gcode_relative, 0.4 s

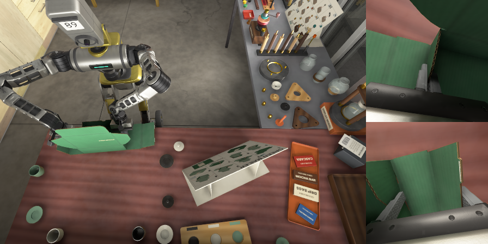R 403 -226 32, 6 -1 -100, 0 -100 1, 103. L 422 76 21, 46 0 -89, 1 -100 0, 2. Base. Camera 865 390 1014, -46 2 -89, 8 100 -3

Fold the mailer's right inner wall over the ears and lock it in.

T1 G91 G1 X0.8 Y12.8 Z14.6 A-3.9 B0.2 C-0.2 S80.1
T2 G91 G1 X0.0 Y0.0 Z0.0 A0.0 B0.0 C0.0 S0.0
